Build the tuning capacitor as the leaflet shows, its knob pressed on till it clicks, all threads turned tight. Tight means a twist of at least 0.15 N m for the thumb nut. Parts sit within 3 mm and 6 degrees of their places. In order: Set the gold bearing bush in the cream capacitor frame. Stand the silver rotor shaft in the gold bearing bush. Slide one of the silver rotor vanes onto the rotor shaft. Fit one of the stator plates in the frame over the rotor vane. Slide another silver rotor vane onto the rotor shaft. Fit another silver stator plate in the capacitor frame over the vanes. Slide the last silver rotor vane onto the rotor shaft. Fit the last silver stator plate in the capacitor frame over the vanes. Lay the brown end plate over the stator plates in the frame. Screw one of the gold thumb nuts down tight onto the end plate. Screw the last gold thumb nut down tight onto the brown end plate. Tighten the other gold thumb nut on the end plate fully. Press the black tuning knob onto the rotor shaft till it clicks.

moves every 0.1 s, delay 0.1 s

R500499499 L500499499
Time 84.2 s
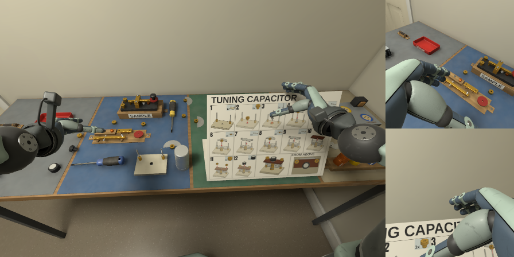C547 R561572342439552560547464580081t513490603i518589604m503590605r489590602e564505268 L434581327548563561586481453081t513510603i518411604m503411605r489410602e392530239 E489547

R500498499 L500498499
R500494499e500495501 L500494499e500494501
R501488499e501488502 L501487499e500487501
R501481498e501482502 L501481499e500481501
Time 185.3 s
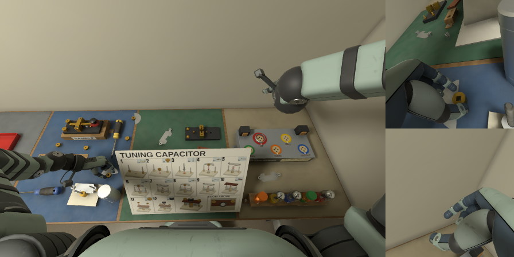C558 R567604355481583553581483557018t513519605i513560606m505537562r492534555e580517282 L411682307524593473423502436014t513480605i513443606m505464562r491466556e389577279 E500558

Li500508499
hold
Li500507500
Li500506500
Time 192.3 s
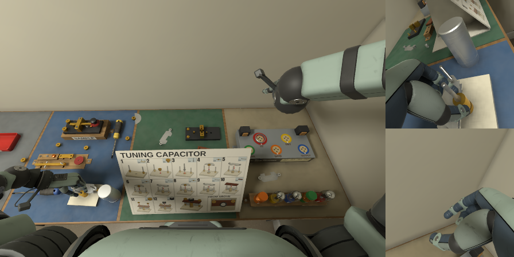C558 R568604355481583553581483557018t513519605i513560606m505537562r492534555e581517282 L394673286518595474412504453017t513484605i513445606m505463556r491466550e383567268 E500558

Lt500499500i500496500r500500504
Li500499500m500500502r500500503
L501497499t500497501
L499487502t500497500m500500502
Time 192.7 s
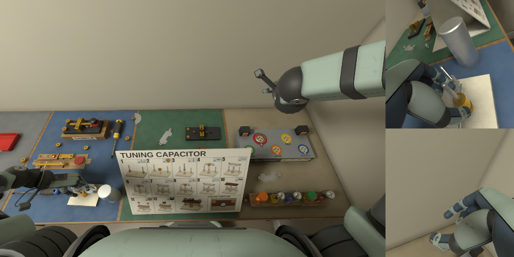C558 R568604355481583553581483557018t513519605i513560606m505537562r492534555e581517282 L394673286518595474412504453020t513484604i513439606m506463559r491466555e383567268 E500558

L497475505t500498500m500500502
L495466508
L496465508m500500502
L497476505
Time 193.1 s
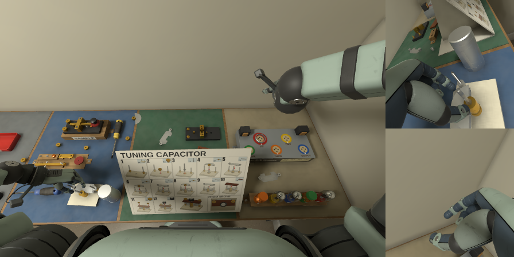C558 R568604355481583553581482557018t513519605i513560606m505537562r492534555e581517282 L392663289518595474412504453018t513482605i513439606m506463561r491466555e384557268 E500558

hold
hold
hold
hold
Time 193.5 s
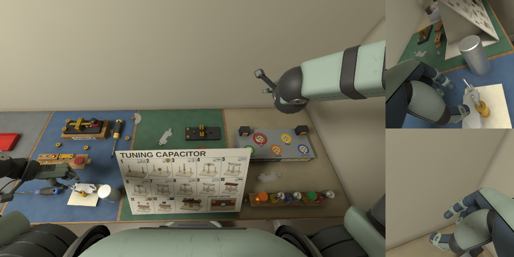C558 R568604355481583553581483557018t513519605i513560606m505537562r492534555e581517282 L392659290518595474412504453018t513482605i513439606m506463562r491466555e384556267 E500558

hold
Rt499497500i500504500m500499504
Rt499488501i501514501m499504520
Rt499478500i503522500m499524537
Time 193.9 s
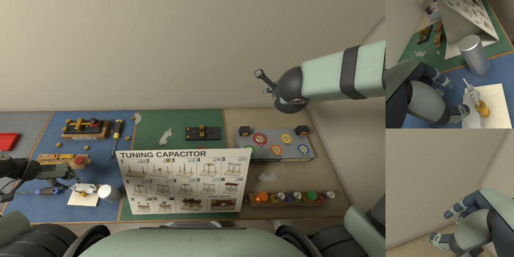C558 R568604355481583553581483557020t513517605i513563606m505536564r492534555e581517282 L392659290518595474412504453018t513482605i513439606m506463562r491466555e384556267 E500558

Rt500475498i506523498m501544537
Ri504514498m503542524
Rt501490498i502507498m500530506
Ri502502499m500517500
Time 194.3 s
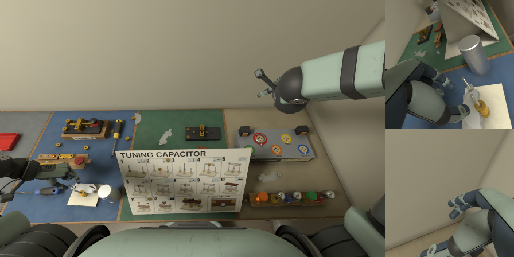C558 R568604355481583553581483557078t512492604i519588605m506577606r492534555e581517282 L392659290518595474412504453018t513482605i513439606m506463562r491466555e384556267 E500558

hold
hold
Rm500501500
R501500498500499500500t500506501i500501500m500498500 L501497499
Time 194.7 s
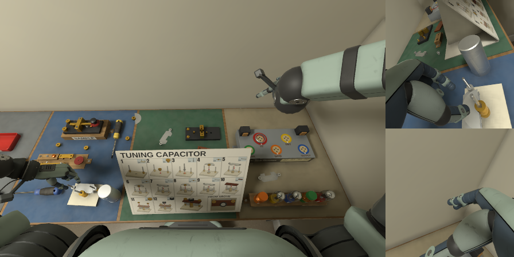C558 R568604355481583553581483557081t513489603i520585605m505590605r492534555e581517282 L392659290518595474412504453018t513482605i513439606m506463562r491466555e384556267 E500558

R505505494500492500500t500510501i500497500m500494500 L502486500500496499500
R509511490499485500500t500512501i500493500m500491500 L503475502500491499500
R512514488499481500500t499511500i500491499m500489500 L508470507500486499500
R512513488499480500500t499511500i500490499m500489500 L511471511499482498500e500479482
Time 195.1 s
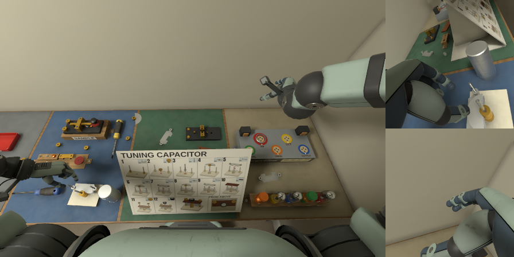C558 R570607351472583548569483570065t513502605i520578606m505581605r492534555e596521276 L393651291522595476418505443018t513482605i513439606m506463562r491466555e385549264 E500558

R511513488499480499500t500511500i500490500m500489500 L513475515499481497500e499484482
R509513489499480499500t500511500i500490500m500489500 L513479518499481497500e500486485
R507513489499480499500t500512500i500489500m500489500 L513482519499481498500
R507513490499480498500t500504500i500490500m500489500 L514482520499481498500e505486496
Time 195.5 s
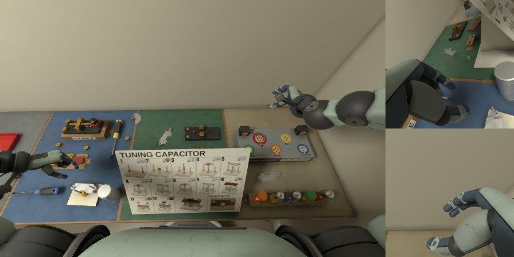C558 R573613347461584537547484587039t513515605i520566605m505567605r492534555e615534263 L398642299532593482437506423018t513482605i513439606m506463562r491466555e384542258 E500558

R508513489499480498500t500503500i500495500m500495500 L515482520500481497500e508486504
R509513489499480498500t500503500i500496500m500495500 L516483521500481497500e510486508
R509513489499480498500t500502500i500499500m500499500 L516484521501481497500e511485508
R508513489499480497500t501507498i500496499m500497499r500500498 L516484521501481498500e512485509
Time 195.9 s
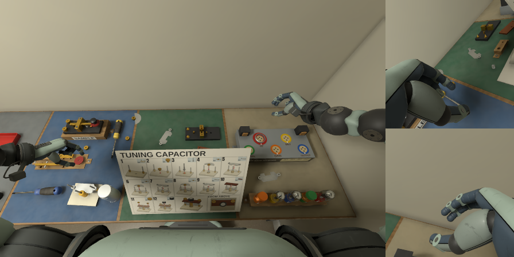C558 R575619343454586523521485597028t513519605i520559605m505560605r492534555e622544255 L405635309539592492461508408018t513482605i513439606m506463562r491466555e388536260 E500558

R508513489499480497500t500501500i500499500m500499500r500500501 L516484521501481498500e512485506
R508513489500480497500t500503500i500499500m500498500r500500501 L516484521501481497500e513485508
R508513488500481498500t500498501i500501501m500500501 L516484521501481497500e515485510
R507513488500480497500 L517484521501481497500e515485508
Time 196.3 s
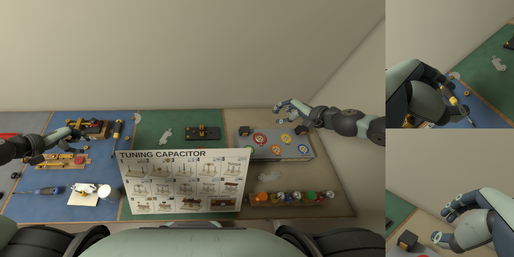C558 R579624338453588510492485599024t513522604i520558605m505558605r492534556e624547254 L411629318543590504488510401018t513482605i513439606m506463562r491466555e394529263 E500558

R507514489500480497500 L517484520502481498500
R507513489500481497500t500499500 L516484520502481498500
R507513488500481496500 L516484520502481498500
R506512488501481496500 L516484521502481498500
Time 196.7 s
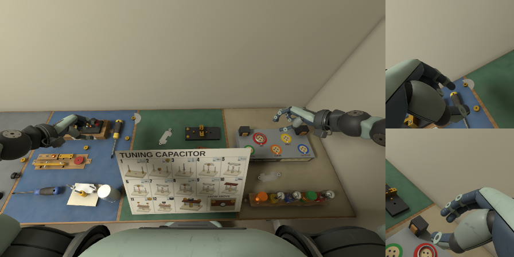C558 R582630333456590497464486592026t513520605i520559606m505559606r492534556e623548257 L418622328543588518515512402018t513482605i513439606m506463562r491466555e400523265 E500558

R506513489501481497500 L516484521502481498500
R507513489501481497500 L517484521502481498500
R507513489501481496500 L517484521502481499500
R506512489502481496500 L516484521502481499500
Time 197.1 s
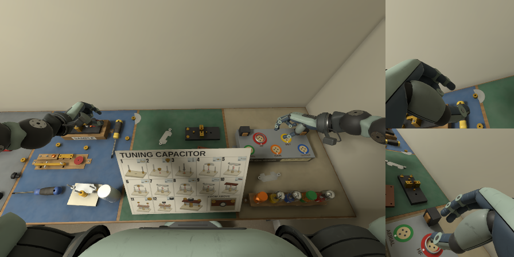C558 R585636329463592487440487579026t513520605i520559606m505559606r492534556e622549263 L425615337539587531542514410018t513482605i513439606m506463562r491466555e411516270 E500558

R506512488502481497500 L516484520503481498500
R506513488503480497500 L517484521503480498500
R506513488503481497500 L517484521503480499500
R506513488503481497500 L517483521503481499500
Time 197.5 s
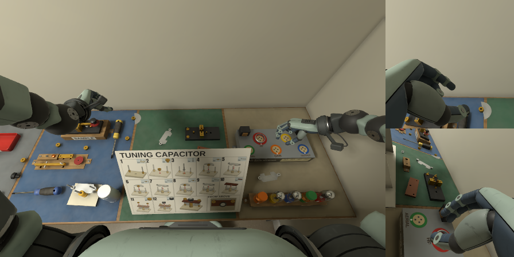C558 R588642324471594481420487558026t513520605i520559606m505559606r492534556e619550270 L432609347530585544564516425018t513482605i513439606m506463562r491466555e437510277 E500558

R506512488503481497500 L517483521503481499500e563501508
R505512488504481497500 L515485519503481499500e551504505
R504512487505481497500 L508490512503487499500
R504512487505481497500
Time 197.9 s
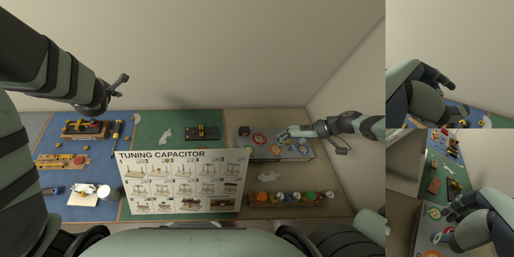C558 R590648319480596480407488533026t513520605i520559606m505559606r492534556e615552276 L438604354519583553580518443018t513482605i513439606m506463562r491466555e457510279 E500558

R504512488505481497500
R504513488505481498500 L497499499500500500500
R505514489505481499500
R506514489505481499500
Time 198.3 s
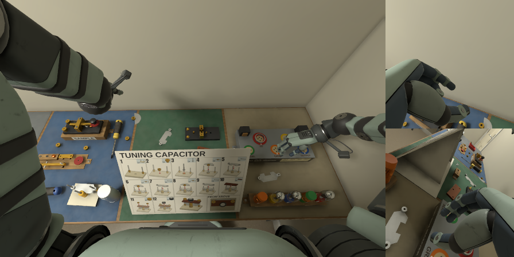C558 R593653315488598483401489506026t513520605i520559606m505559606r492534556e612554282 L438603355519583553581517443018t513482605i513439606m506463562r491466555e458510279 E500558

R505514490505482499500
R504514490506482500500
R503515491506481500500
R503516491506481500500
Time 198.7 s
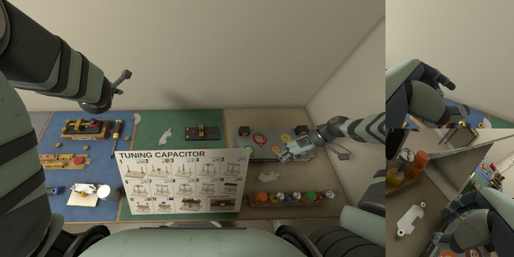C558 R595659312491599488402489482026t513520605i520559606m505559606r492534556e608556286 L438603355519583553581518443018t513482605i513439606m506463562r491466555e458510279 E500558

R502516493506481501500
R502517494506482501500
R501518496505485501500
R500518497503490501500
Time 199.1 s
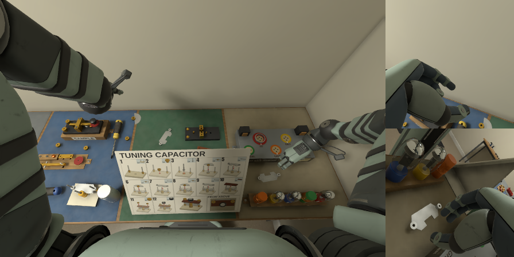C558 R597667309493600494412491454026t513520605i520559606m505559606r492534556e603563293 L438603355519583553581518443018t513482605i513439606m506463562r491466555e458510279 E500558

R499511498502494501500
hold
R499499499
hold
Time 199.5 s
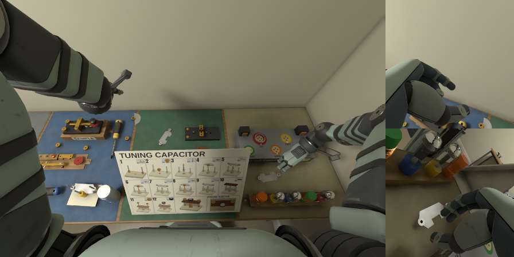C558 R597671309492600496414491449026t513520605i520559606m505559606r492534556e602566294 L438603355519583553581518443018t513482605i513439606m506463562r491466555e458510279 E500558

hold
hold
L498500499
R498498500 L496501498
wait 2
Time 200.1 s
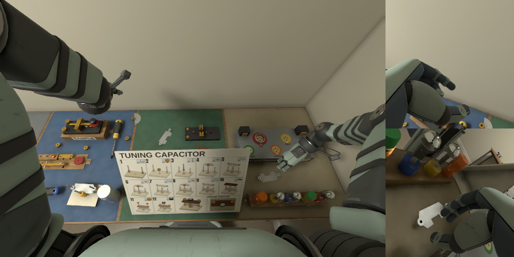C558 R596670309492600496414491449026t513520605i520559606m505559606r492534556e602566294 L437604355519583553581518443018t513482605i513439606m506463562r491466555e457510279 E500558

L499499499
hold
R499502497
R498510493500501500500
R498517490
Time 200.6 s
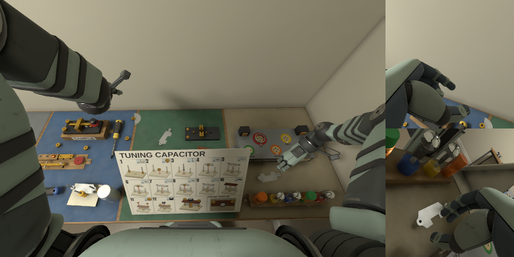C558 R596671309492600496414491449026t513520605i520559606m505559606r492534556e602567294 L437603355519583553581518443018t513482605i513439606m506463562r491466555e457510279 E500558

R498521488500501500500
R497521489500501500500
R497520492
R498515496
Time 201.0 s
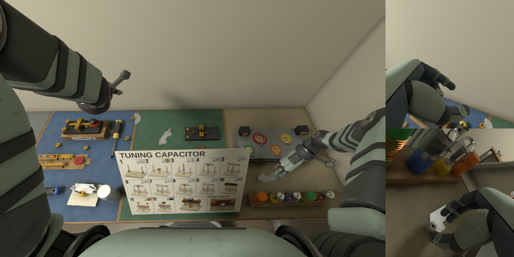C558 R595680305492600495413490451026t513520605i520559606m505559606r492534556e602575294 L437603355519583553581518443018t513482605i513439606m506463562r491466555e457510279 E500558

R499507498
hold
hold
R499501499500501500500
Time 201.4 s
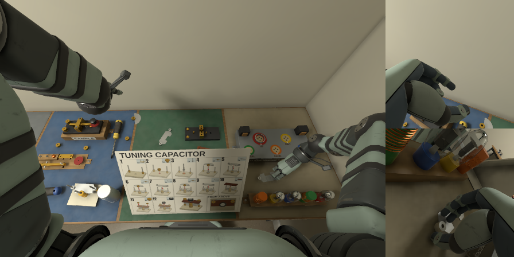C558 R595683305492600496413491451026t513520604i520559606m505559606r492534556e603576294 L437603355519583553581518443018t513482605i513439606m506463562r491466555e457510279 E500558

hold
hold
Rt500502500i500496499m500497499
Rt500504500i500493499m500494499
Ri500494500m500495500
